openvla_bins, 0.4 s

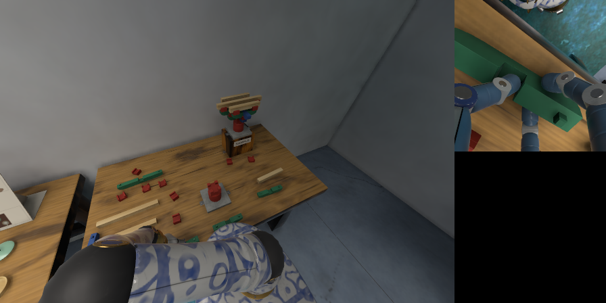R -224 434 663, 13 64 75, -86 45 -24, 26, tips 0 -20 147, 19 11 147, -19 11 147. Base. Head -24 45. Camera 803, 0 -71 -70

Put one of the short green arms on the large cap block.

128 128 128 128 128 128 12 128 135 125 120 123 124 135 124 123 128 128 128 128 128
